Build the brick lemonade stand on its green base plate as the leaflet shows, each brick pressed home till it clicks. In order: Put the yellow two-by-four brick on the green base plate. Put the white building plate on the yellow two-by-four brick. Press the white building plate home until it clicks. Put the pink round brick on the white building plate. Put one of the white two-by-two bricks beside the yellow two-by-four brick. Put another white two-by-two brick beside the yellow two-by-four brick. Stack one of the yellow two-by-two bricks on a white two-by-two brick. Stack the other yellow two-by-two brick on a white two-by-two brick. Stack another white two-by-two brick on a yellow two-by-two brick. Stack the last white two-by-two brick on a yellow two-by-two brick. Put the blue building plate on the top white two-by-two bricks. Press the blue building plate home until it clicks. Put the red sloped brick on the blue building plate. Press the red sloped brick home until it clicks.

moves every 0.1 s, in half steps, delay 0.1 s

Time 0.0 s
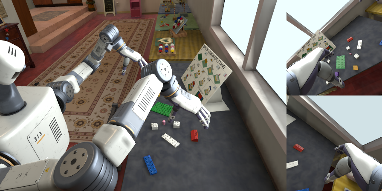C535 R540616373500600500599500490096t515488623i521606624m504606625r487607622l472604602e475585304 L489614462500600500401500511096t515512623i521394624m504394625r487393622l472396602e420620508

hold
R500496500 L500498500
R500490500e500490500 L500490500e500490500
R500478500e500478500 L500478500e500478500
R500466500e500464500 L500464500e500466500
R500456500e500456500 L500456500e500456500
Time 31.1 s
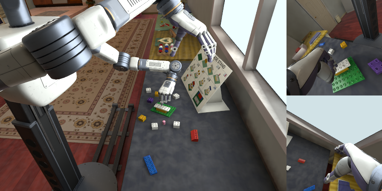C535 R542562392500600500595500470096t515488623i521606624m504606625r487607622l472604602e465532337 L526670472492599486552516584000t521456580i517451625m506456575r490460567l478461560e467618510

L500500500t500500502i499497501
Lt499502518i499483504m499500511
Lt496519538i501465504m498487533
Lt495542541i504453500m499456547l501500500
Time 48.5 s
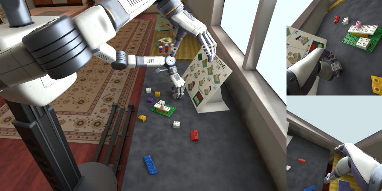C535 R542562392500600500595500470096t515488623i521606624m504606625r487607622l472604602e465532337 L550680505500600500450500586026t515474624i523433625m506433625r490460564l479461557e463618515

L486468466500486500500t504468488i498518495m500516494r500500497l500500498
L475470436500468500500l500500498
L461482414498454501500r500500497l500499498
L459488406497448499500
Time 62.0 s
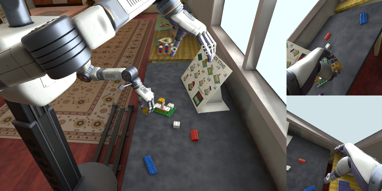C535 R542562392500600500595500470096t515488623i521606624m504606625r487607622l472604602e465532337 L503668458500600500417500556025t515475624i524435625m506434625r490460560l479460554e413633511

L607470556497496499500
L605478555
L606490557r499499499l500499498
L591514549500498500500
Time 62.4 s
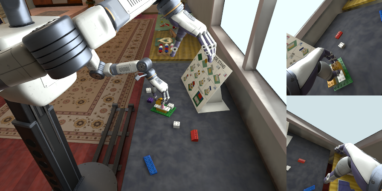C535 R542562392500600500595500470096t515488623i521606624m504606625r487607622l472604602e465532337 L521662468500600499416501555025t515475624i524435625m506434625r490459558l479459553e431631514

L566540535
L534552517r500499499
L511544507
L503526501
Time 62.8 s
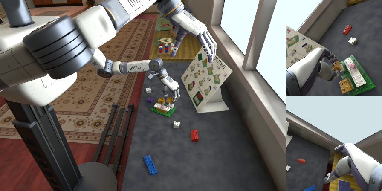C535 R542562392500600500595500470096t515488623i521606624m504606625r487607622l472604602e465532337 L537666476499600498416500554025t515475624i524435625m506434625r490458557l478459551e441630513

hold
hold
hold
hold
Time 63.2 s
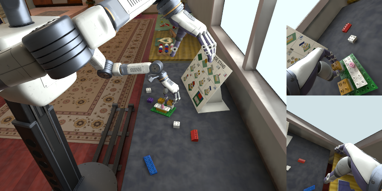C535 R542562392500600500595500470096t515488623i521606624m504606625r487607622l472604602e465532337 L538671477500600499416501554025t515475624i524435625m506434625r490458556l478459551e441630512

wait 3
L500504500502500499500
L500508500502498496500
L500508500
L500506500
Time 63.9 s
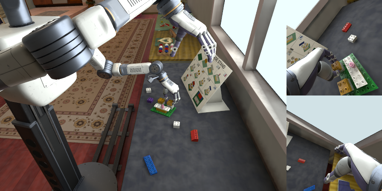C535 R542562392500600500595500470096t515488623i521606624m504606625r487607622l472604602e465532337 L538672477501600500416501554025t515475624i524435625m506434625r490458556l478459551e440631512

L500504500
L499504498
hold
L501504497
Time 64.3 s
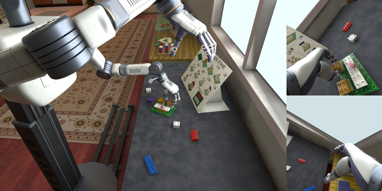C535 R542562392500600500595500470096t515488623i521606624m504606625r487607622l472604602e465532337 L538672477502600500415502553025t515475624i524435625m506434625r490458556l478459551e440631512

L502508499
L500512500
L500516500
L500520500
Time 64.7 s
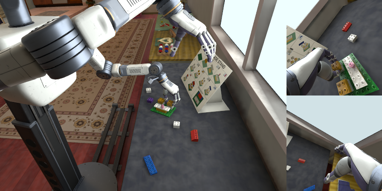C535 R542562392500600500595500470096t515488623i521606624m504606625r487607622l472604602e465532337 L538673477502600500415502553025t515475624i524435625m506434625r490458556l478459551e440631512

hold
hold
L500508500t503474492i498513496m499512495r500499500
L500502500t501491498i499504499m500504499
L500500500t500501500i500499500m500499500r500501500
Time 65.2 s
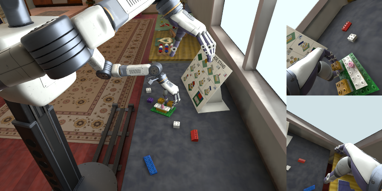C535 R542562392500600500595500470096t515488623i521606624m504606625r487607622l472604602e465532337 L538673476502600500415502553025t515475624i524435625m506434625r490458556l478459551e440631511

L499498503t500503500i500497500m500497500r500501500
L496480505500498500500t500505500i500495500m500495500
L491460515500494500500t500510500i500488500m500488500r500501504l500500503e492496510
L471452544500484500500t500507500i500490500m500490500l500501503e466494521
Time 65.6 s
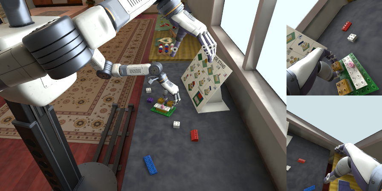C535 R542562392500600500595500470096t515488623i521606624m504606625r487607622l472604602e465532337 L538672477501600500415501553032t515479624i524431625m506431625r490458556l478459551e439631512

L451462577500472500500t500503500i500494500m500494500r500501507l501502506e436494530
L436482598501462502500l500501504e414494527
L431502606501456502500r500500504l500500503e405498514
L429516609501454502500r500500502l500500502e403502499
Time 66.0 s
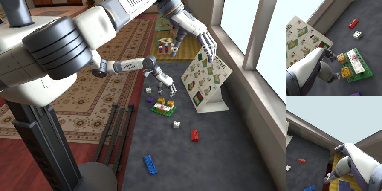C535 R542562392500600500595500470096t515488623i521606624m504606625r487607622l472604602e465532337 L530665489501600500408501539048t515485624i524422626m506422625r490460563l478460556e429630517

L430520608500452500500r500500502e407502489
L431518606500454500500e416500486
L430520604501456502500l501500501
L440520593501466502500
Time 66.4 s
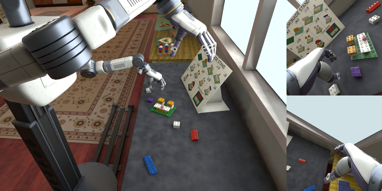C535 R542562392500600500595500470096t515488623i521606624m504606625r487607622l472604602e465532337 L516668510501600500400501508047t515484624i524422626m506422625r490460565l478460558e411630516

L452520572501476502500
L468520548500486500500l500501501
L482518528
L491514512
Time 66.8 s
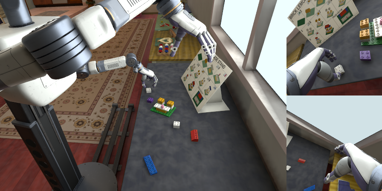C535 R542562392500600500595500470096t515488623i521606624m504606625r487607622l472604602e465532337 L506672525501600500401501489047t515484624i524422626m506422625r490460566l479461559e401629514

L499506503501500502500
hold
hold
hold
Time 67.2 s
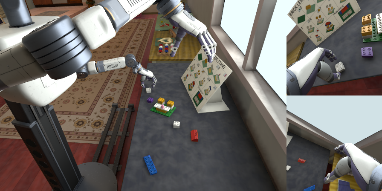C535 R542562392500600500595500470096t515488623i521606624m504606625r487607622l472604602e465532337 L505673527500600500401500488047t515484624i524422626m506422625r490460566l479461560e400629514

L499514498t500495500i500505500m500505500
L498526497
L498532497t500495500i500505500m500505500
L502526499t500496500i500506500m500505500
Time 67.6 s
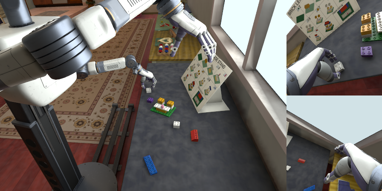C535 R542562392500600500595500470096t515488623i521606624m504606625r487607622l472604602e465532337 L505676526500600500401500489040t515481624i524426626m506425625r490460566l479461560e400629513

L500516500t500496500i500506500m500505500
Lt500496500i500506500m500505500
Lt500496500i500506500m500505500
Lt500501500i500501500m500505500
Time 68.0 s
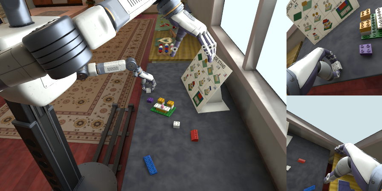C535 R542562392500600500595500470096t515488623i521606624m504606625r487607622l472604602e465532337 L505679526500600500401500489030t515477624i524432626m506431625r490460566l479461560e400630512

Lt500494499i499504499m500503499
Lt501480495i499509497m500507497r500500498l500499498
Lt503468489i498515495m500512494r500500497l501500497
L503490493500502500500t504466487i498516494m499515493l501499497
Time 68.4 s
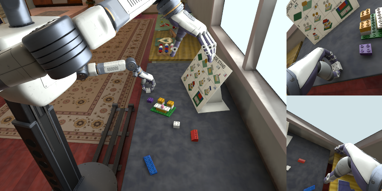C535 R542562392500600500595500470096t515488623i521606624m504606625r487607622l472604602e465532337 L505679526500600500401500489027t515476624i524434625m506434625r490460565l479461559e400630512

L508474486500504500500t504466487i497518494m499516493r500500497l501499497
L519458462500514500500r500500497
L534450430499530498500l500500498
L546450406499546498500r500500497l500500498
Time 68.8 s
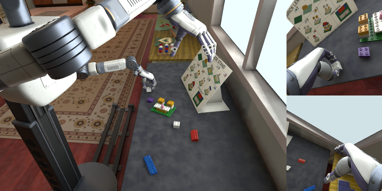C535 R542562392500600500595500470096t515488623i521606624m504606625r487607622l472604602e465532337 L507675523500600500400500492025t515474624i523434625m506434625r490460562l479460555e401629513

L549458400498554501500
L549464397498556501500r500499497l500499498
L549468397498556501500e580490526
L545476402497552499500
